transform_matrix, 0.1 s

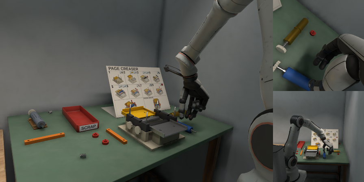R 566 -242 66, -4 17 -98, 22 -96 -18, 41, tips 21 35 177, 33 97 178, 9 98 178, -14 57 94, -31 55 85. Base. Camera -39 358 335, 87 -45 -20, -44 -89 8
matrix: 0.975 0.221 -0.038 0.566 0.224 -0.959 0.173 -0.242 0.002 -0.177 -0.984 0.066; gripper: 0.041; thumb: 0.021 0.035 0.177; index: 0.033 0.097 0.178; middle: 0.009 0.098 0.178; ring: -0.014 0.057 0.094; little: -0.031 0.055 0.085
base: 0.000 0.000 0.000

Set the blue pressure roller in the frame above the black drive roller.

matrix: 0.975 0.220 -0.036 0.566 0.223 -0.959 0.173 -0.234 0.003 -0.177 -0.984 0.056; thumb: 0.021 0.035 0.176; little: -0.030 0.055 0.085
